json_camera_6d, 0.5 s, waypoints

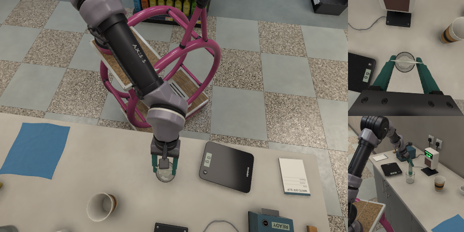R -32 180 550, -7 77 63, -99 -12 5, 51. Camera 762, 1 -38 -92
{"arm": {"position": [-0.032, 0.180, 0.550], "rotation": [-0.115, 0.625, -0.772, -0.991, -0.125, 0.047], "gripper": 0.051}}

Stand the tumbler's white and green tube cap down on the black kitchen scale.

{"arm": {"position": [-0.031, 0.159, 0.500], "rotation": [-0.114, 0.628, -0.770, -0.991, -0.123, 0.046], "gripper": 0.048}}
